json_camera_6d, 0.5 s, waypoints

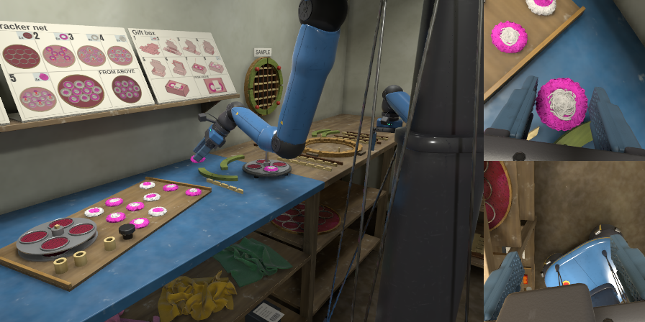R 601 -51 1407, 1 95 30, 91 12 -41, 94. L -170 -26 1302, -67 69 27, -12 -45 88, 55. Base. Camera 1233, -1 -95 -30
{"right": {"position": [0.601, -0.051, 1.407], "rotation": [0.425, -0.276, 0.862, 0.905, 0.118, -0.409], "gripper": 0.094}, "left": {"position": [-0.170, -0.026, 1.302], "rotation": [-0.734, -0.559, -0.386, -0.119, -0.454, 0.883], "gripper": 0.055}, "base": [0.000, 0.000, 0.000]}

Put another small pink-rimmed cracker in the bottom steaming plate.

{"right": {"position": [0.601, -0.051, 1.407], "rotation": [0.425, -0.276, 0.862, 0.905, 0.119, -0.408], "gripper": 0.094}, "left": {"position": [-0.044, -0.113, 1.427], "rotation": [-0.759, -0.476, -0.444, -0.131, -0.556, 0.820], "gripper": 0.052}, "base": [0.000, 0.000, 0.000]}
